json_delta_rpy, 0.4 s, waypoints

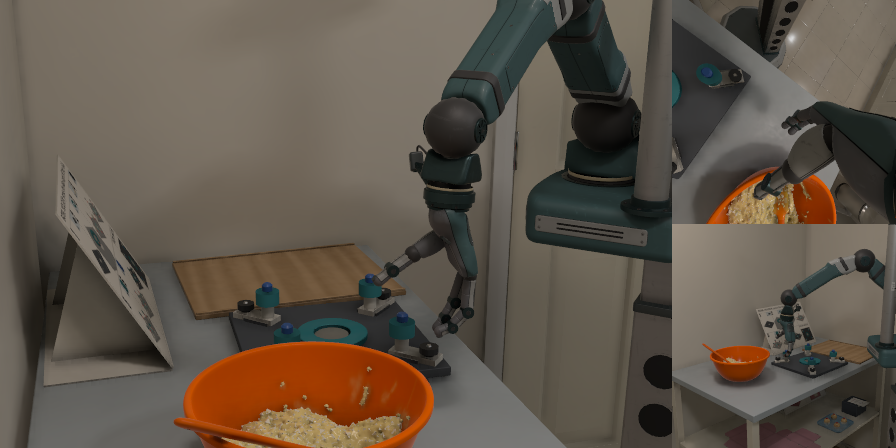R 152 596 175, 50 42 -75, -65 -39 -65, 91, tips 15 -7 125, 24 100 125, 6 99 125. Base. Camera -313 1590 606, 48 -83 -28, -86 -50 0

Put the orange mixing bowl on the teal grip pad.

{"arm": {"position": {"x": -29.0, "y": 38.6, "z": 0.3}, "rotation": {"roll": -4.5, "pitch": -0.4, "yaw": 21.5}, "grip": 1.00, "thumb": {"thumb_x": 0.0, "thumb_y": -4.6, "thumb_z": -1.8}, "index": {"index_x": 0.1, "index_y": 5.3, "index_z": -1.1}, "middle": {"middle_x": 0.1, "middle_y": 5.8, "middle_z": 0.0}}}
